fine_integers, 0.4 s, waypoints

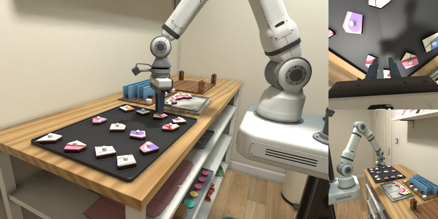R 455 181 954, 0 -1 -100, 72 -70 1, 26. Base. Camera 107 847 1200, 42 -85 -31, -89 -45 4
45521,18131,95380,28856,12232,-47,2610,0,0,0

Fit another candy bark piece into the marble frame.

40183,33848,95037,30195,8761,-22,2610,-16,1,3
